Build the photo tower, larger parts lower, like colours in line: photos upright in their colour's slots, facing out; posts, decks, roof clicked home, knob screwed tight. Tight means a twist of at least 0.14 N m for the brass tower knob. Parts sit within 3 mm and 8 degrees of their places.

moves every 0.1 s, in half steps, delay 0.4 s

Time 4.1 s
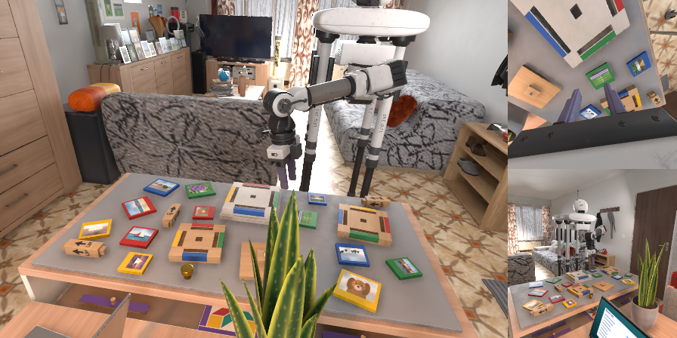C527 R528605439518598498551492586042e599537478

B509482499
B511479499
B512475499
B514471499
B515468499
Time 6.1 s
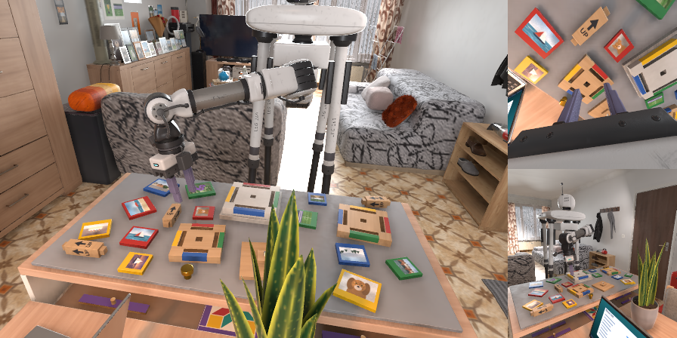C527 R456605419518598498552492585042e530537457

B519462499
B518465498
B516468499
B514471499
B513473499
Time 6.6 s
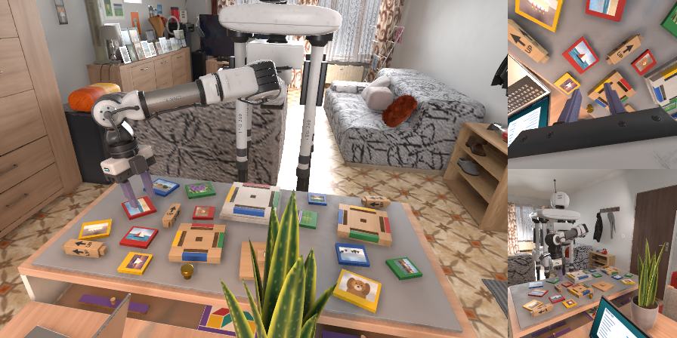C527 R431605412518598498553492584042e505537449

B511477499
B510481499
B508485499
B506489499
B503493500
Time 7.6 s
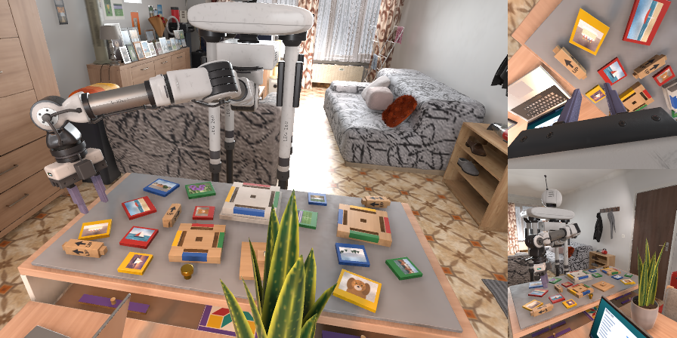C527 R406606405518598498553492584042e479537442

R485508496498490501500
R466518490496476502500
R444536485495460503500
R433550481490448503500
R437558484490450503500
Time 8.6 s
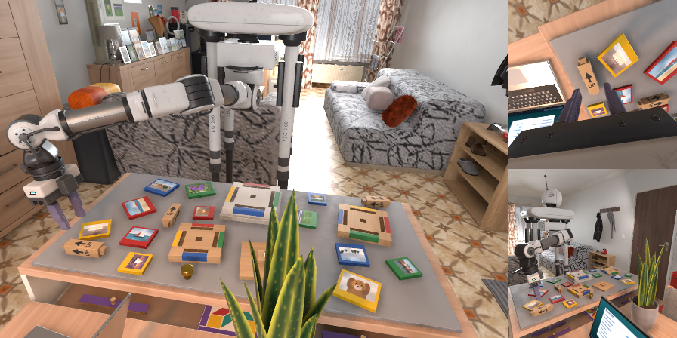C527 R392616401516599499518498598042e464546443

hold
hold
R505514496
R507528492501498502500
R508542494
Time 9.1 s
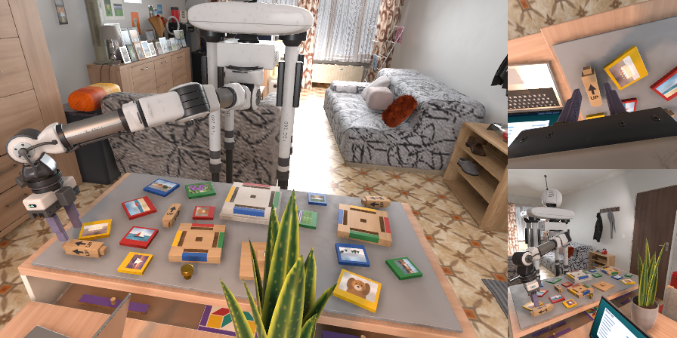C527 R390623401515599498513500599042e460551443

R504544498
R498542501
R498532501
R500522500
R500514500498500501460
R500506500498500501460
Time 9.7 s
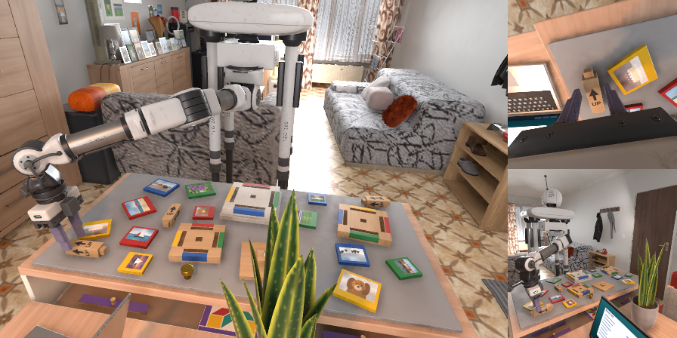C527 R391630400515599498512500599042e461555442

R500502500500500500460
hold
R500500500500500500472
hold
R500498500
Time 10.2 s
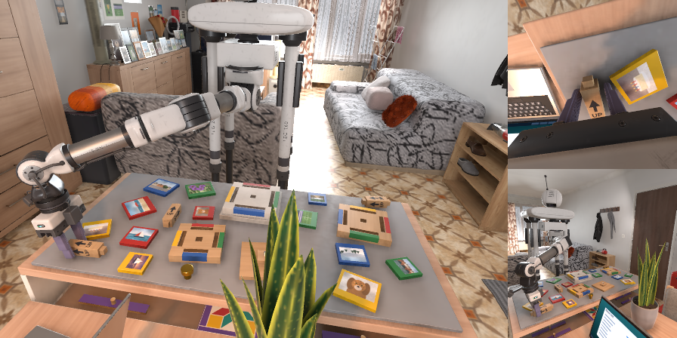C527 R391636400514599498512501599042e460558442

R500482500
R504464498
R520458495492500502500
R539464492482502504500
R560472486471504510500
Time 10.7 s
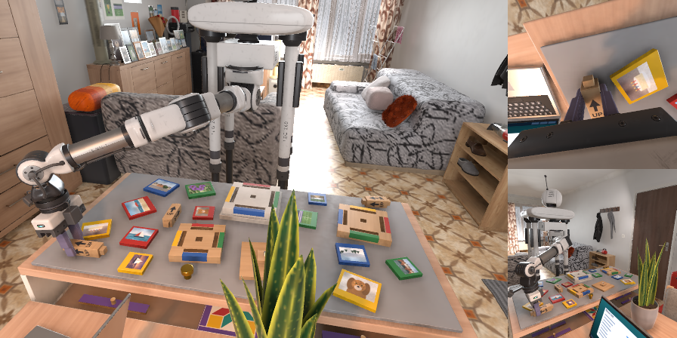C527 R391636400514599498512500599027e460558442

R573476485464506513500
R582480487460508515500
R590480492460510515500e631460503
R597478498463514516500e653498504
R600476500466516517500e664514513
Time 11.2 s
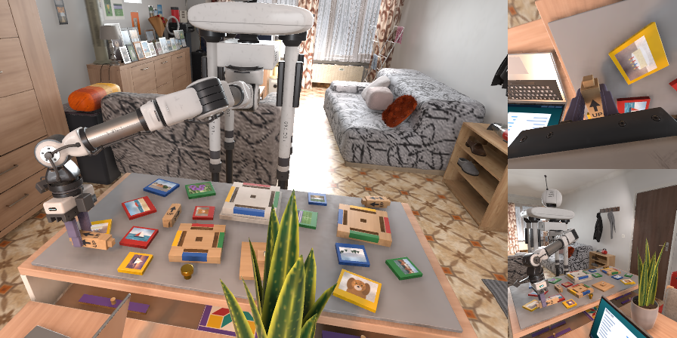C527 R400627398510598482513517598027e473547440

R604474507471520518500e668522530
R604474516477520520500e666516548
R603472524484522521500e656504569
R600474532493522521500
R597476540501522524500
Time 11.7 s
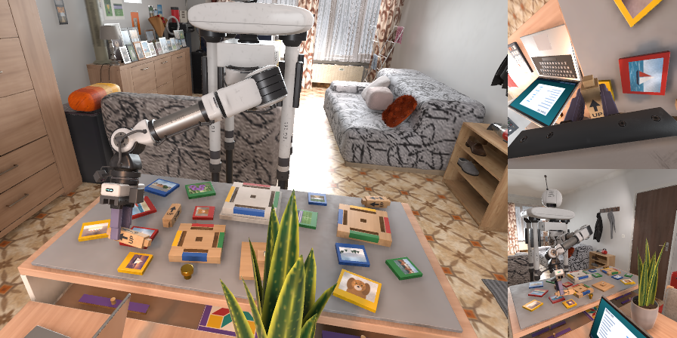C527 R425621396492587451518550585027e509539441

R595476545508522525500
R589478550512520525500e612502621
R582480554517518525500e595520618
R570482553519516526500e577530609
R565482551522516527500e569550605
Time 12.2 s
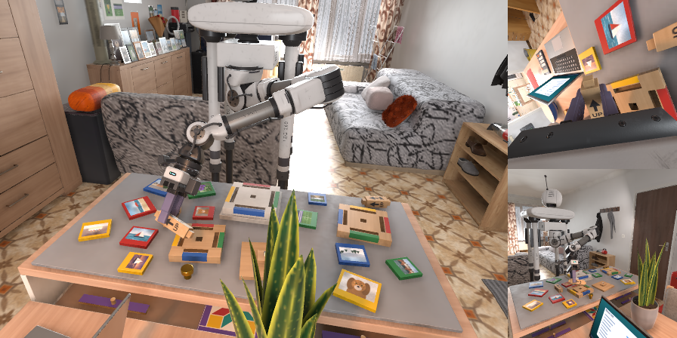C527 R451615404465578448522561576027e550541460

R566480559526514530500e562588605
R569478569532516533500e554618607
R572476580536516538500e541624611
R574474588541516542500
R571474597544514545500
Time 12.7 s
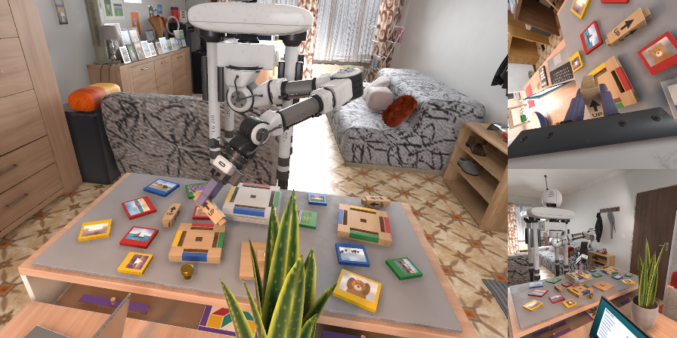C527 R471609417441573467520554582027e574546490

R569478600548514548500
R563482598550512549500
R554490592551510551500
R537508567543508543500
R522524540534506533500
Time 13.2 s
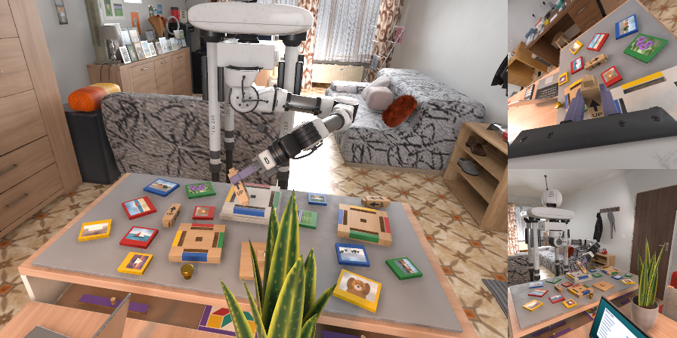C527 R491602439415553496515531594027e583574518

R507532519519504517500
R501530506508502507500e496512502
R500518500e499504498
R500508500
hold
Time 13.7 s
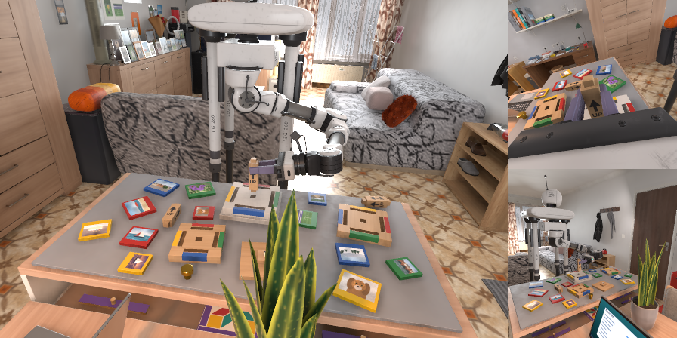C527 R501603456403517514515501599027e580591535

hold
R502498499
R503496496502500499500
R503500496
R502504499
R500508500
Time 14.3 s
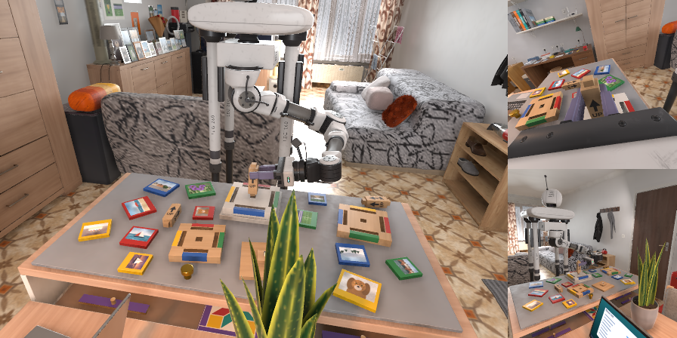C527 R501607456402516515515500599027e579594535

R500510500
R500512500
R500514500
R500518500
R500520500
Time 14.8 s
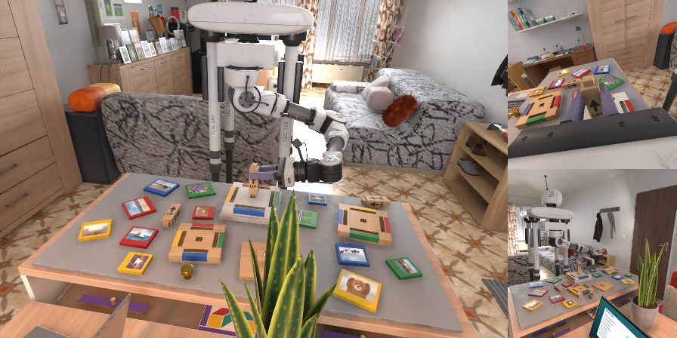C527 R502607456402516515515499599027e579593535

R500516500
R500516500
hold
hold
R500506500
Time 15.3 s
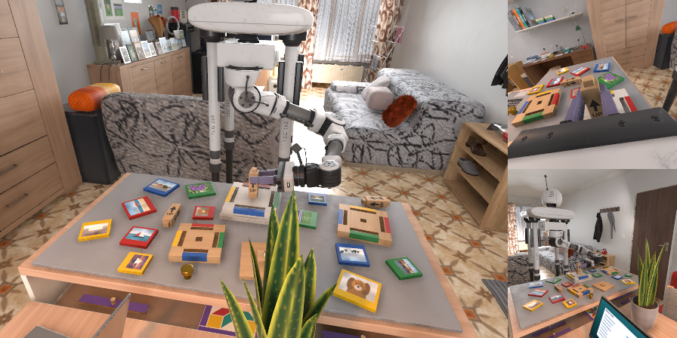C527 R502611456402515515515499599027e579595535

R500498500499500498500
hold
R500496500
hold
hold
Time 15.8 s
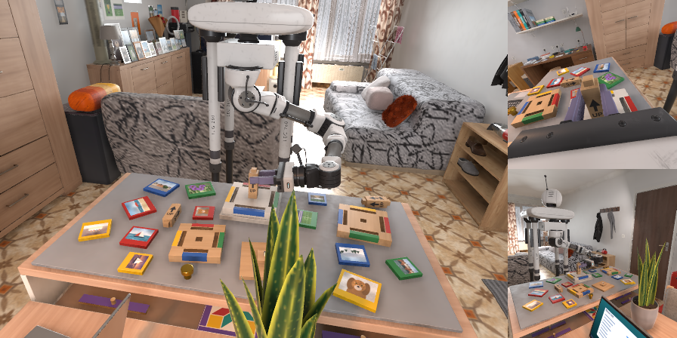C527 R502611456402515515515499599027e578596535

R501496502500500500517
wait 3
R500500500
hold
R508496498
R521484497
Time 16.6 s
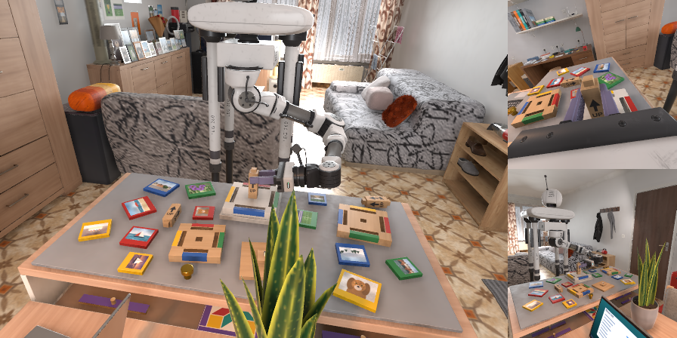C527 R502610456402515515515499599035e578596535

R534468497500504496500
R539454499501512488500e519444480
R511450504493524481500
R457456508475538476500
R416466505463548478540
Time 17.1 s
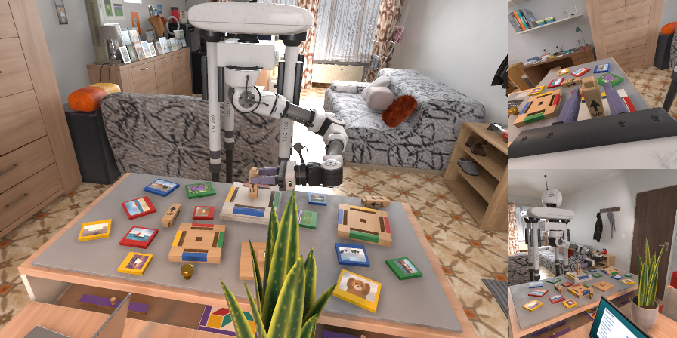C527 R504609456402515515515499599044e579595535

R400474500460550482540e497466379
R399480493462550485540e487462368
R399484489462550485540e474460359
R402488485464550486540e458458354
R404490482466550485527
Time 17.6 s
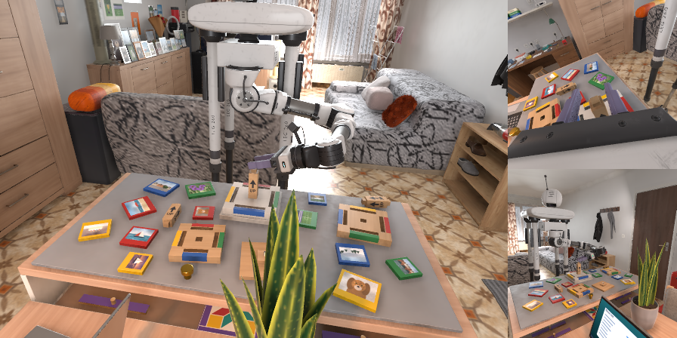C527 R499598457413534535540509591044e582583521

R408494480469550486500
R410496479472550484500
R412498478474552484500e392444370
R413500478475554481500e377442380
R416504478479556479500e366446394
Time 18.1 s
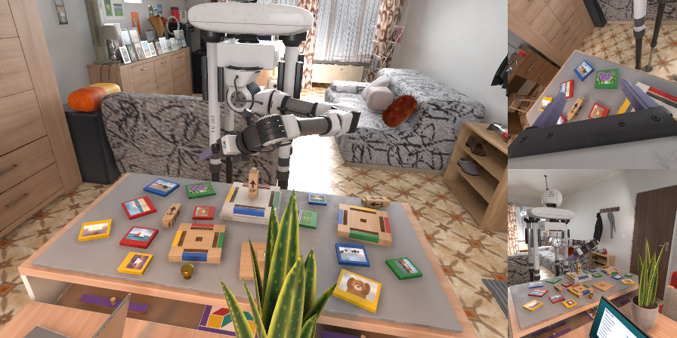C527 R473594454441560554578527556106e573572484

R419508479483558479500
R422510480487558477500
R422512482490560476500e340440445
R424516486494560474500e332424466
R429522490499560474500e327436482
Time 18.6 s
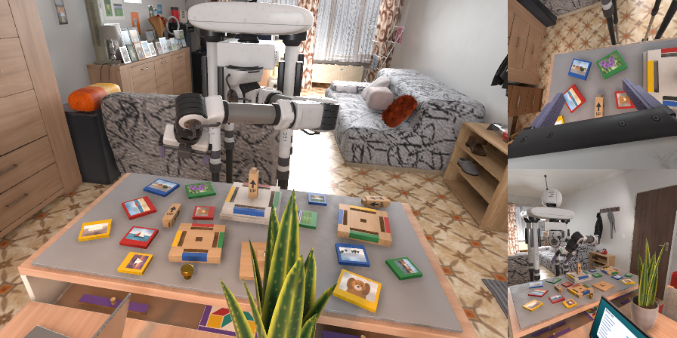C527 R450593449480579558598520506106e544558452

R431530496505558473500e331466495
R434538501509558473500e332490506
R437552508514554482500e353510514
R444574518520548495500e386534513
R458584518518534505500e427548506
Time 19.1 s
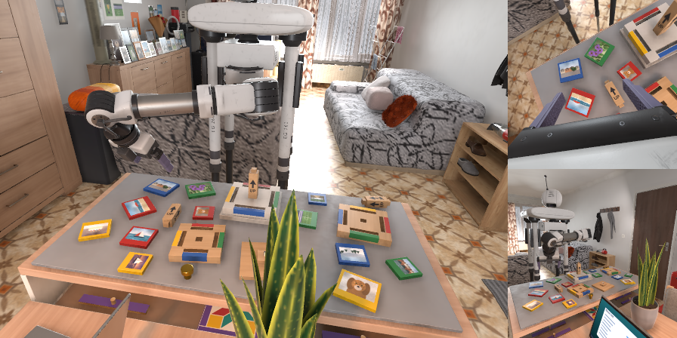C527 R430597445528582550588498453106e501544439

R477580513512518505500
R492564506
R497546504
R499526503
R501510502
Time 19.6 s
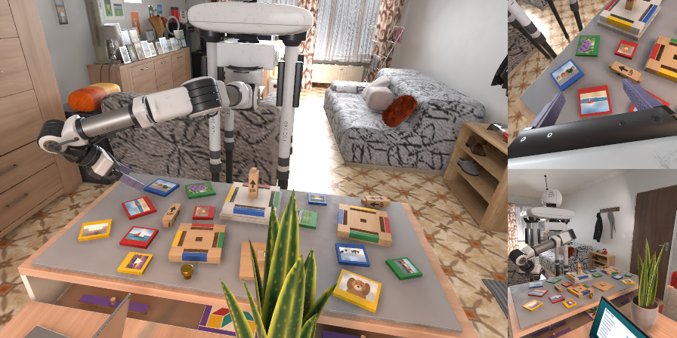C527 R415612448557572540559499419106e467548441

hold
hold
hold
R499514498
R499528498
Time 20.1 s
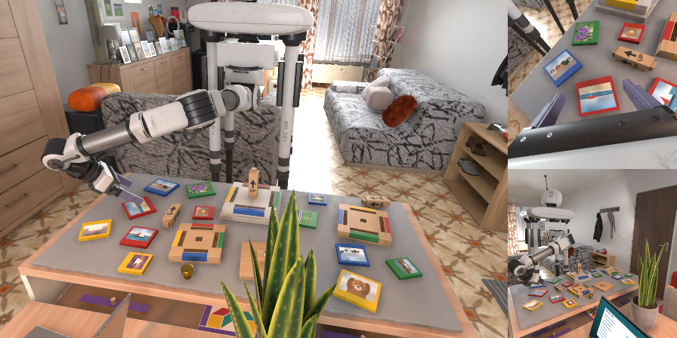C527 R414623449557572540557501418106e465555441

R499540498
R500542500
R500540500
R500532500
R500522500
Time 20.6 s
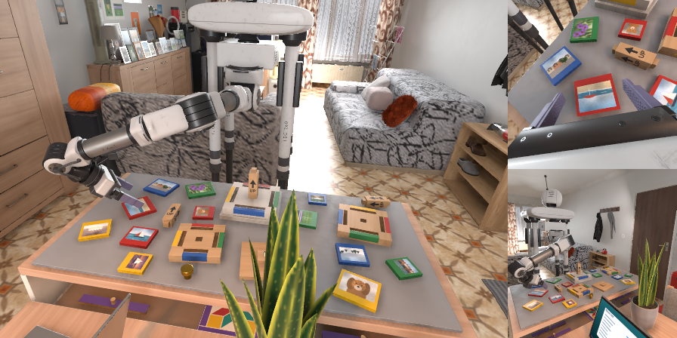C527 R414627448557572540557501418106e465557441

R500514500498502501460
R500506500498502501460e496494502
R500502500500500500460
hold
R498500501501500502460
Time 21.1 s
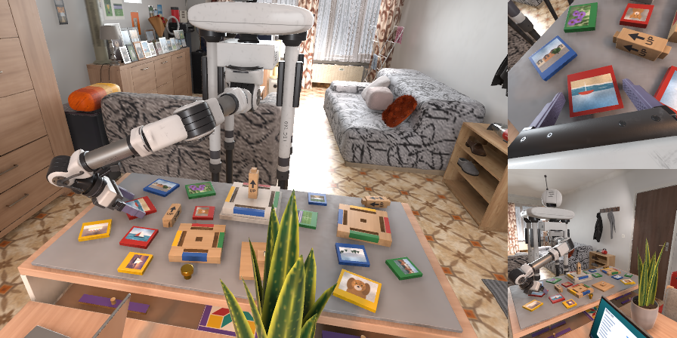C527 R414635448557572540557501418106e464562441

R498500501500500500490
R500496500500500500490
R500482500500500500490
R500466500496500502500
R498456501481498507500
